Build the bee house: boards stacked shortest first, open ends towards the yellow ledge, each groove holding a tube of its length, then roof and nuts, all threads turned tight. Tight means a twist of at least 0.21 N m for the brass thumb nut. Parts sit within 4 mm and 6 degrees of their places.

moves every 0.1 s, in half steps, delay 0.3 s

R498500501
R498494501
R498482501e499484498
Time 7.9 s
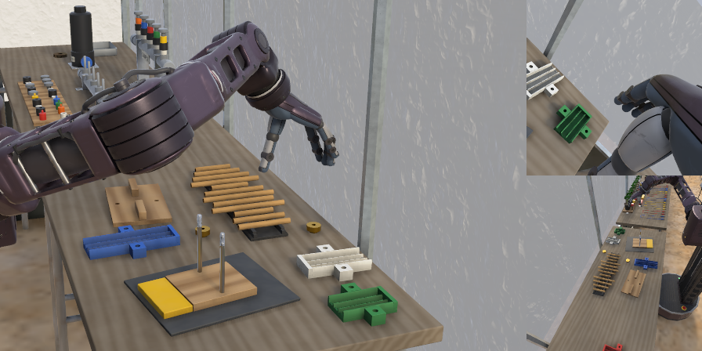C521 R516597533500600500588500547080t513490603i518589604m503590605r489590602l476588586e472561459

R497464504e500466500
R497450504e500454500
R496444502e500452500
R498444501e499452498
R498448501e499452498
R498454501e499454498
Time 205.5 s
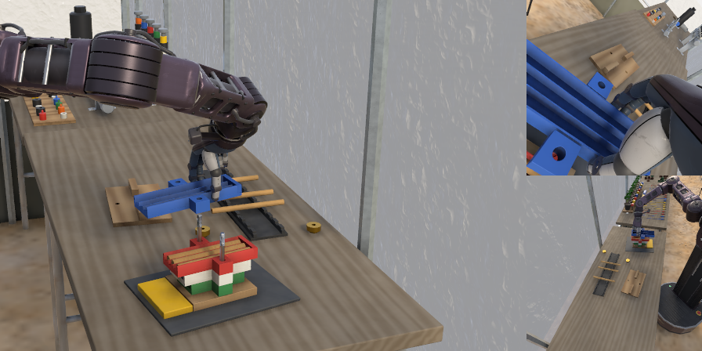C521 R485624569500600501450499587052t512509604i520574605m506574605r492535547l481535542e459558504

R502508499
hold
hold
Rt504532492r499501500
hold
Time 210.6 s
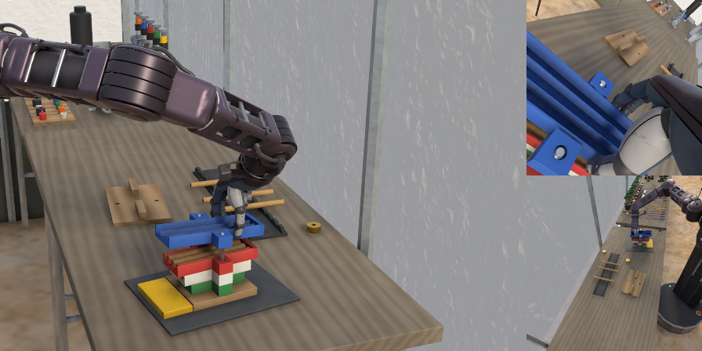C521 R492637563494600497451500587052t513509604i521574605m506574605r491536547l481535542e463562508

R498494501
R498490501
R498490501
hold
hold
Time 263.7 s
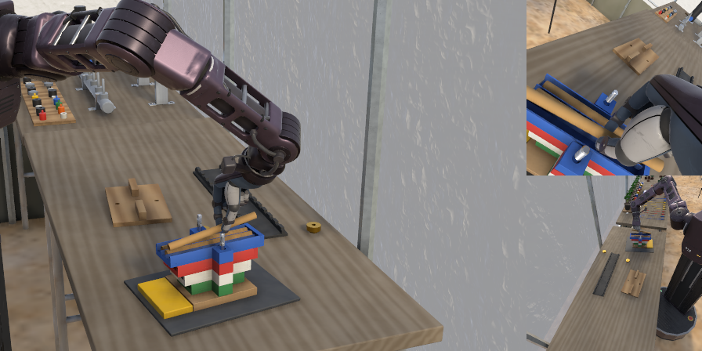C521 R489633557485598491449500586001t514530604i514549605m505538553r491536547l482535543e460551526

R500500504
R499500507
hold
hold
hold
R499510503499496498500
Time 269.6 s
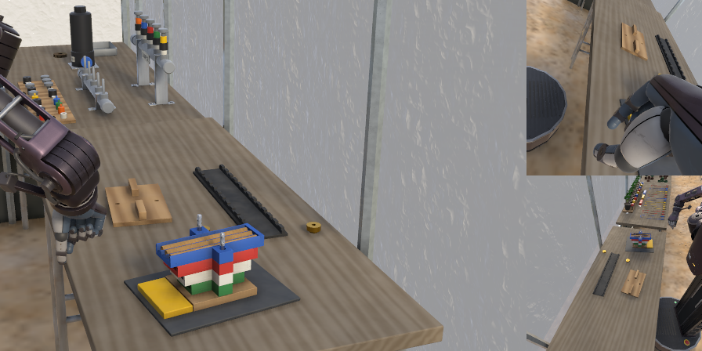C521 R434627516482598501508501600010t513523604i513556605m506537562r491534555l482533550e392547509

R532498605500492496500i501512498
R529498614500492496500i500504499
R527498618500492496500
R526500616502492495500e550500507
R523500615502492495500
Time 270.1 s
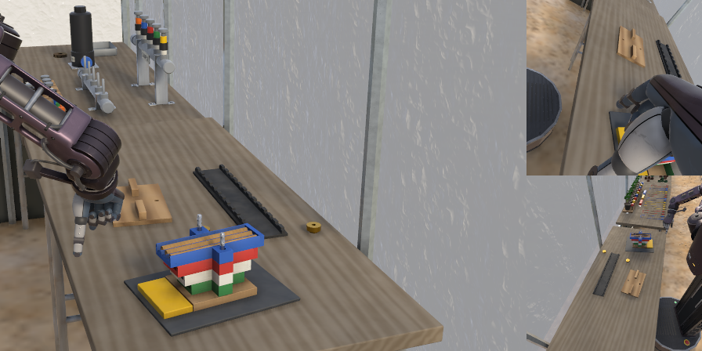C521 R440627535485599499502501600059t513490603i513587605m506537562r491534555l482533550e397545510

R522500618502490495500i500501500
R520498617502490495500
R518500618502492495500
R511504617502492495500
R504508617502492495500
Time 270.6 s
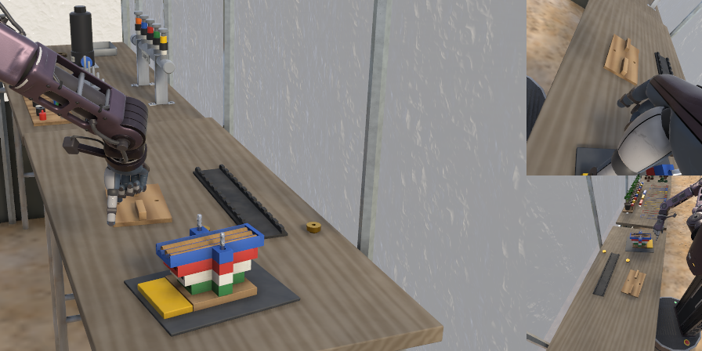C521 R446627563489599498494501600061t513489603i513588604m506537562r491534555l482533550e411546513

R497518616502492495500
R492526614502492495500
R489532613502490495500
R487534612502492495500
R487536612502492495500
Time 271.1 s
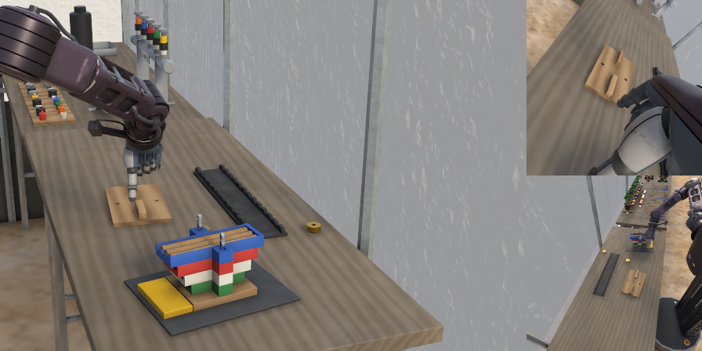C521 R448630591493600498487501599060t513489603i513588604m506537562r491534555l482533550e430556519

R486536611502492495500
R486536611502492495500
R487538608502492495500
R487546599502492495500
R489554580500494496500
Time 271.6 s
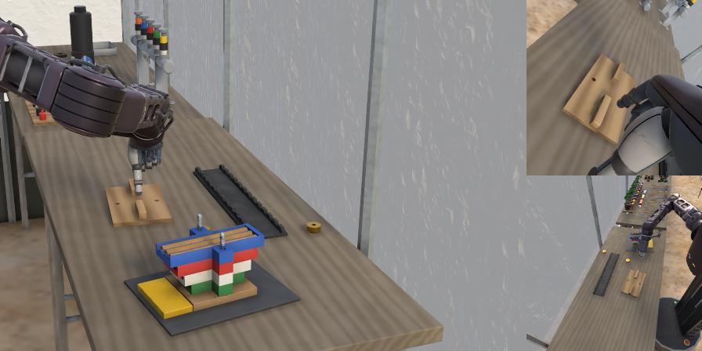C521 R445638617497600499479500598060t513489603i513588604m506537562r491534555l482533550e447582534

R491552551500496496500
R495544522
R498526505
R498510501
hold
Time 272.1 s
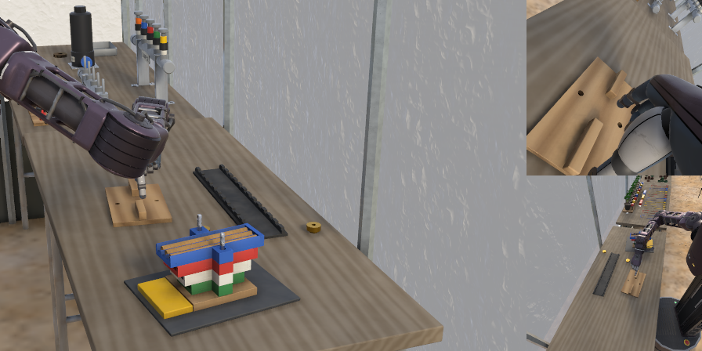C521 R443650637500600500474500597060t513489603i513588604m506537562r491534555l482533550e451598549

hold
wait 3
R497500499
hold
hold
hold
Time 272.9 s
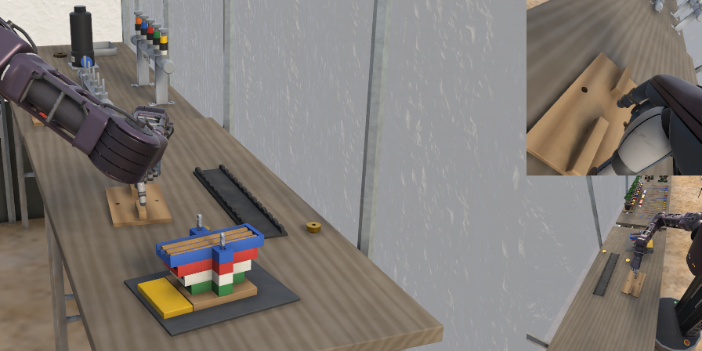C521 R443652637500600500474500597060t513489603i513588604m506537562r491534555l482533550e451599549

R497514499
R497530499
R497540499
R498536501
R498522501
hold
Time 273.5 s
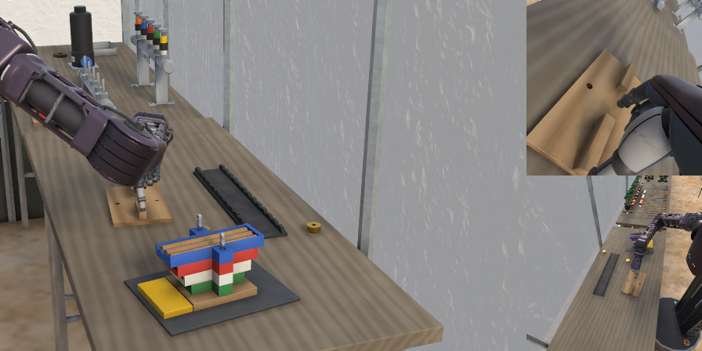C521 R443657636500600500474500597060t513489603i513588604m506537562r491534555l482533550e450601549

R500500500500500500500
Rt500504501i500495501
hold
Rt500508501i500495501
Rt500507500i500503499
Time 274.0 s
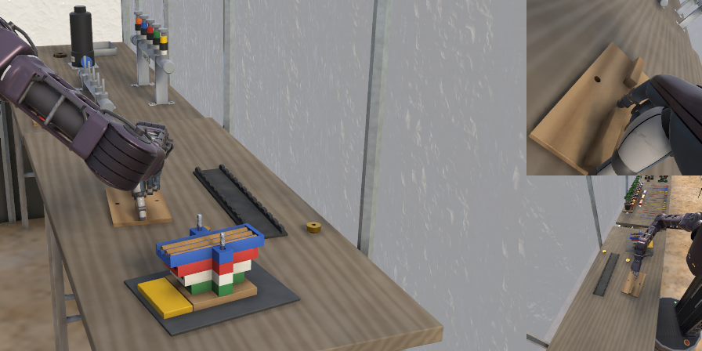C521 R443660636500600500474500597059t513490603i513586605m506537562r491534555l482533550e450602550

hold
Rt500504501i500499500
Rt500516502i500486502m500500498r500500498l500501499
Rt501528500i501474501m500500497l501500498
R499498503t501533498i501473500r500500498l501500498
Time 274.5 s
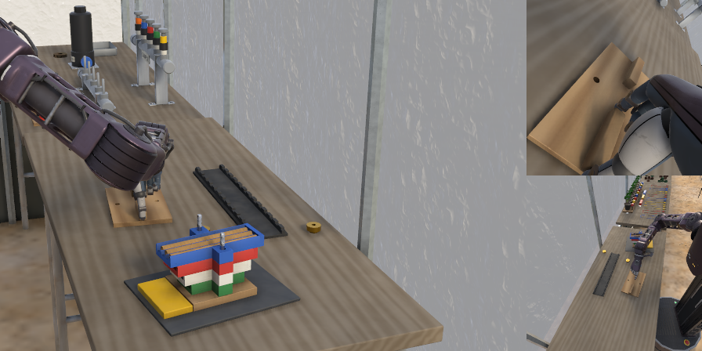C521 R443660636500600500474500597048t513498604i513582606m506537562r491534555l482533550e450602550

R498484501t501534498m500500497r500500498l501500498
R498462501t501533498r500500498l501500498
R500432496m500500497r500500498
R503410488500504500500r500500498l500500498
R509400467500508500500
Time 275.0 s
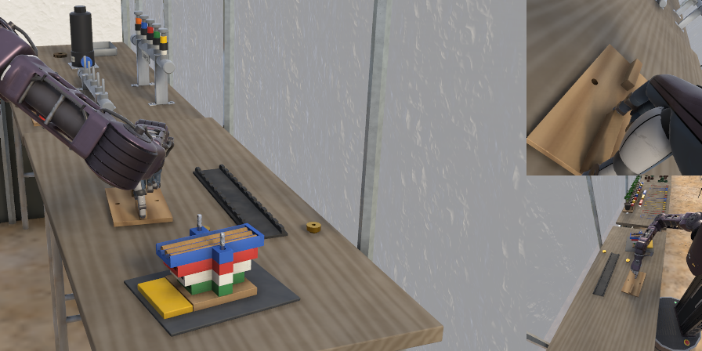C521 R443657636500600500474500597046t512498605i513576607m506537558r492534552l483533547e450601549

R514404445500514500500t502533499m500500498r500500498l500500498
R520412429501516502500
R523418423501518502500i501477500m500500498r500501498l500501498
R525424417500522500500
R527434412500526500500m500501498
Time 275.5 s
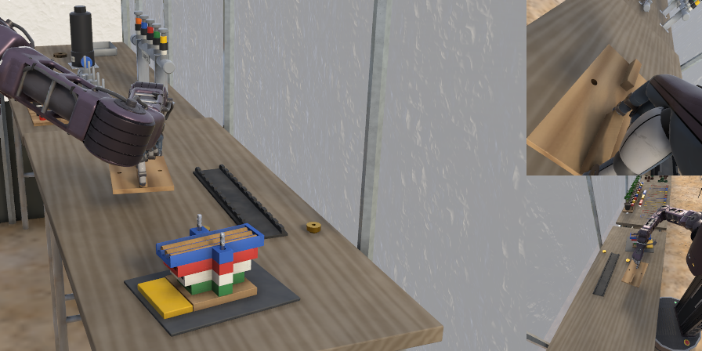C521 R446635626500600500482500598046t512497605i513576607m506537555r492534549l482533544e449585538

R528452405500530500500
R530470400500534500500t503534499r500501499l500501500e414394443
R530486400500538500500e412410455
R529494407500540500500
R525500417498540501500
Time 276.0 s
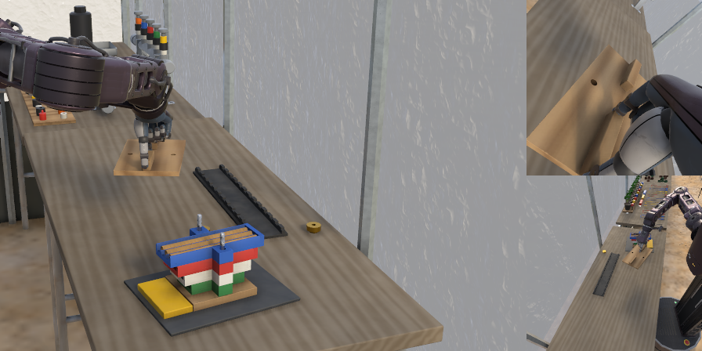C521 R453621604500600500505500600047t512497605i513575607m506538553r492535548l482534543e433558521

R524500425498540501500
R522500430500540500500
R521498433500540500500
R521498433500540500500
R522498434500540500500
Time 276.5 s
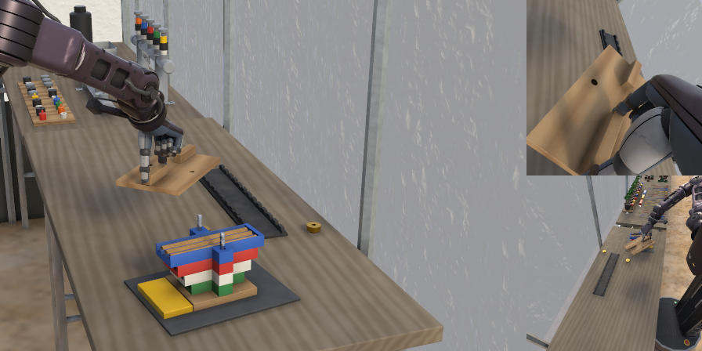C521 R460620583500600500538500593047t513497605i513575607m506538553r492536547l482535543e417544515

R522500434500540500500
R520500435499540498500
R519500433499540498500
R520498435500540500500
R521504437500538500500
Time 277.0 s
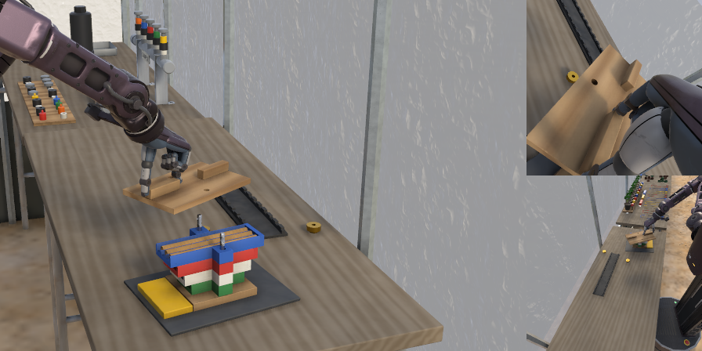C521 R465620566500600500567500575047t513497605i513575607m506538553r492536547l482535543e408538515

R518512445498534501500
R512524464497524499500e559446550
R507530486e582450561
R503524496499504498500e563472545
Re528494518
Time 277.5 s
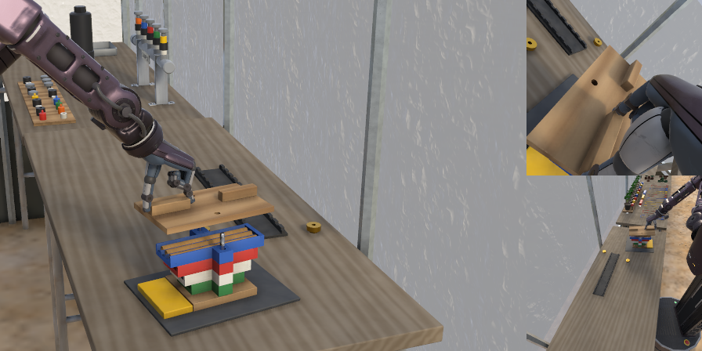C521 R469623551499600501585500552047t513497605i512575607m506538553r492536547l482535543e410529520

hold
hold
R499500503
hold
R503502505499500498500
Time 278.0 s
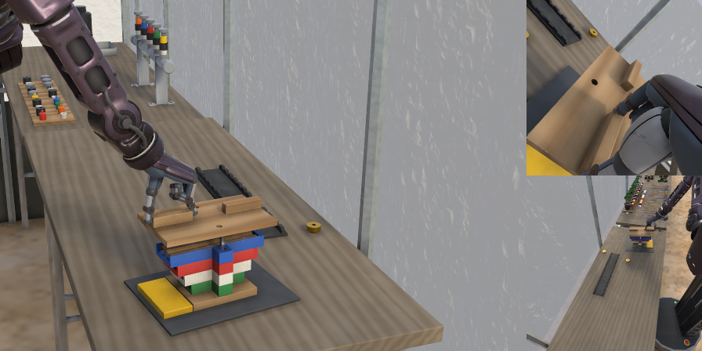C521 R470626550500600500586500551047t513497605i512575607m506538553r492536547l482535543e419525526

R502500508500500496500
R502502508499500494500
R503504507
R503508505t501534499i501478500r500501499
R500508504
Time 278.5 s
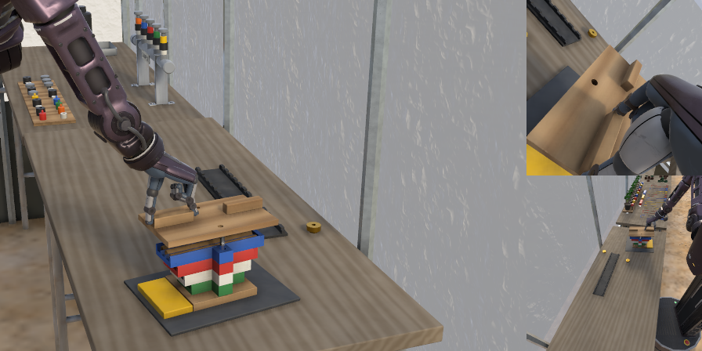C521 R470626551502600500586498551047t513497605i512575607m506538553r492536547l482535543e421524528

R497510504
R499510503
R499510503
R499510503
R499512503
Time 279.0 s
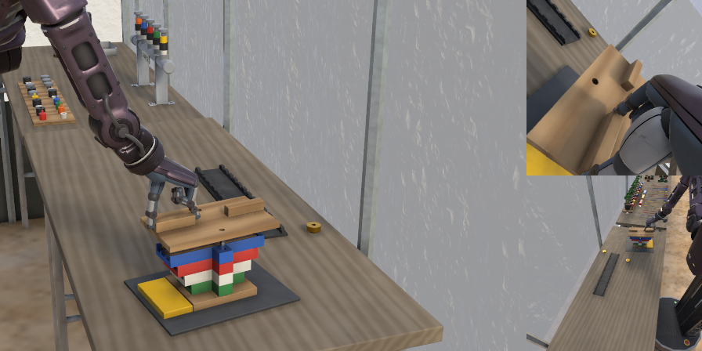C521 R471629551503600500586498551047t513497605i512575607m506538553r492536547l482535543e424525529

R499512503
R499510503
R499510503
R497510504
R497510504
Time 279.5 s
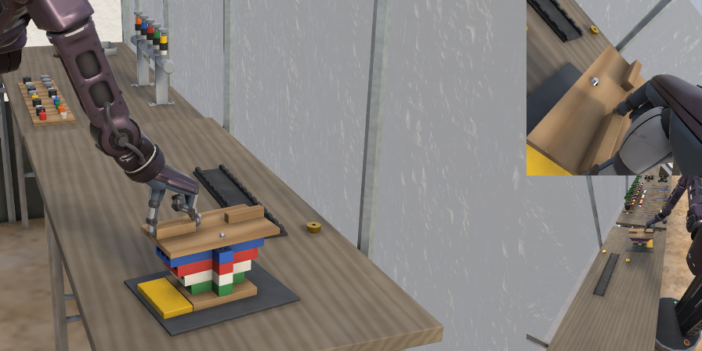C521 R471631551503600500586498551047t513497605i512575607m506538553r492536547l482535543e426527529

R499510503
R499508503
hold
hold
hold
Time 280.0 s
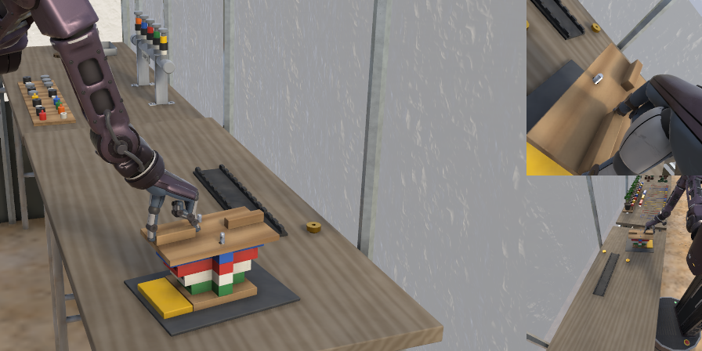C521 R471634551503600500586497551047t513497605i512575607m506538553r492536547l482535543e428529529

hold
Rt500535498i502479500
hold
R500500504
hold
hold
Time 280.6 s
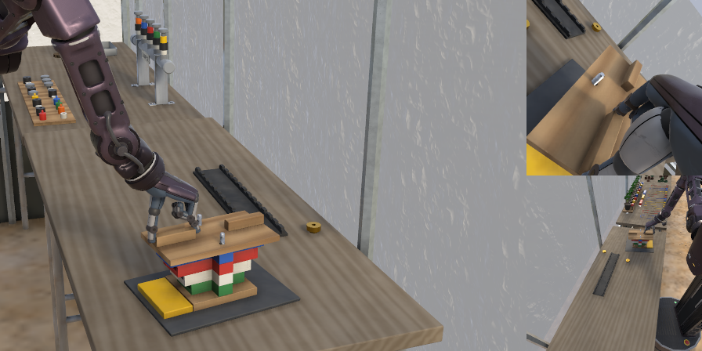C521 R471634551503600500586498551047t513497605i513575607m506538553r492536547l482535543e428529529

R497498504
hold
Rt502528500i501483501
Rt500510501i500494501
Rt500499500i500501500
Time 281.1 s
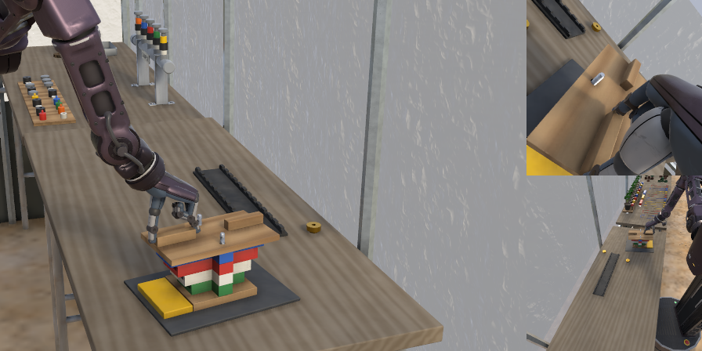C521 R471634552503600500586498551047t512497605i513576607m506538553r492536547l482535543e429529529

Rt500497500i500503500
Rt500495499
hold
hold
Rt500499500i500502499
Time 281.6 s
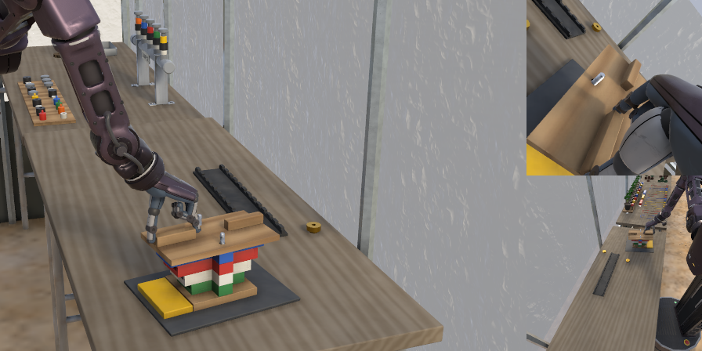C521 R471634552503600500586498551051t512494604i513578607m506538553r492536547l482535543e429529529

hold
Ri500503499
R499500503
Ri500504499
hold
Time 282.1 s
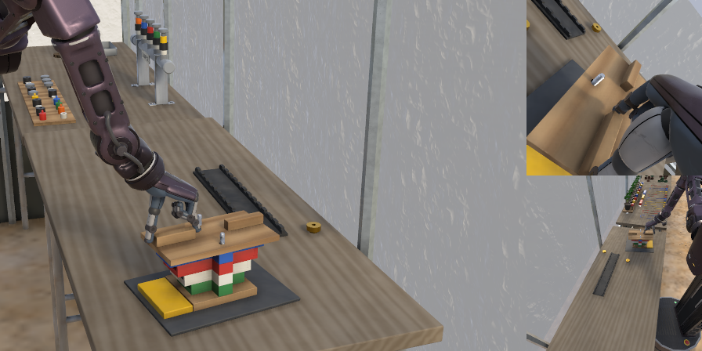C521 R471634552503600500586497551054t512492604i513578607m506538553r492536547l482535543e429529529

Ri500504499
Ri500502499
Ri500501500
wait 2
Rt500498500i500505499m500499503r500499503l500500501
Ri500507498m500498506l500498504
Ri500507498m500498506r500498506l500499503
Ri500506498m500500506r500499504
Rr500500503l501499503
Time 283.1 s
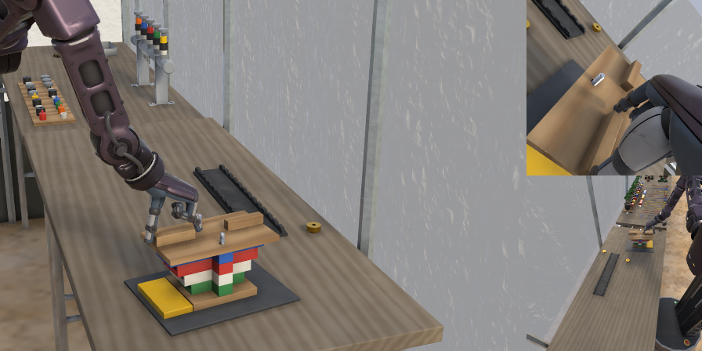C521 R471634552503600500586497551057t512490603i513582606m506537556r492535549l482534544e429529529

Rr500500502
Ri500503499m500500501
Rr500500502l500500501
Rr500500501l500500501
Ri500502499
Rr500499501
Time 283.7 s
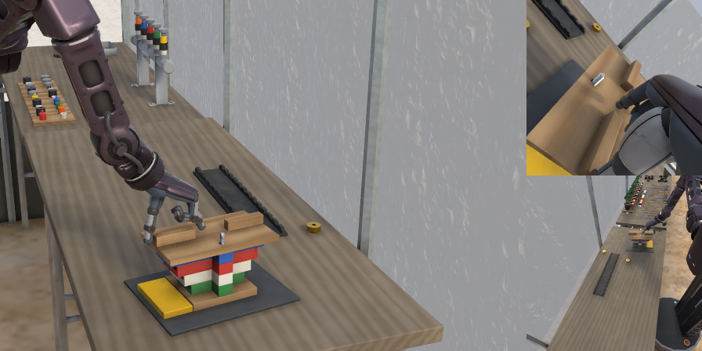C521 R471634552503600500586497551059t512490603i513587605m506537562r492534555l482533549e429529529

hold
Rm500500501
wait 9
R499498503
R499486503
R499472503
R499464503
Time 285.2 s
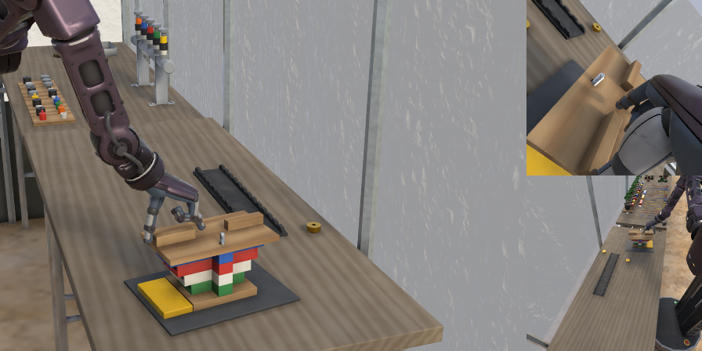C521 R471634552503600500586497551058t512490603i513585605m506537563r492534556l482532550e429529529

R499464503
R499476503
hold
hold
hold
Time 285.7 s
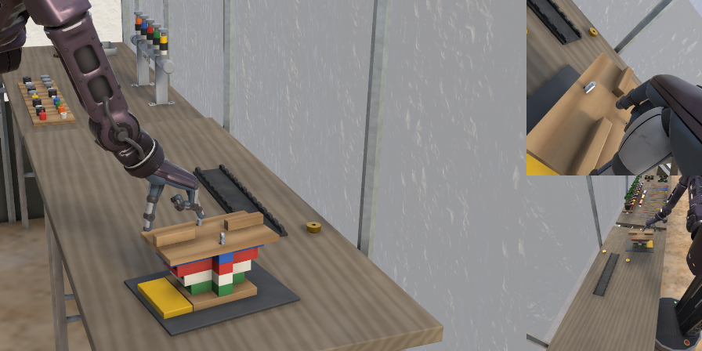C521 R471628552503600500586497551058t512490603i513586605m506537563r492534556l482532550e423524529

hold
R499500503
hold
hold
hold
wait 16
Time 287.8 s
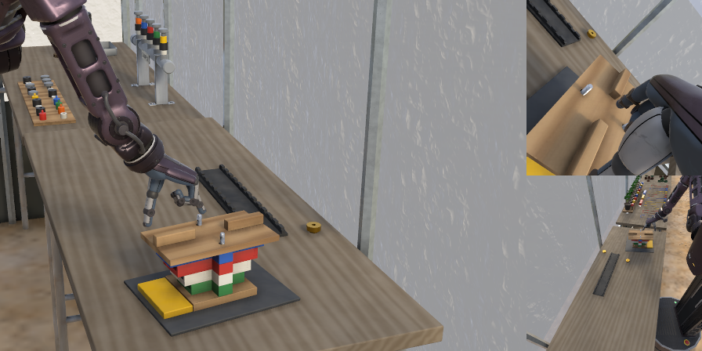C521 R471627552503600500586497551059t512490603i513587604m506537563r492534556l482532550e423524529

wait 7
R499488503
R500474504
R500458504e444496475
R499450503e414520448
R498456501e407544433
R498468501e426554442
R499484503e459540464
R500494504
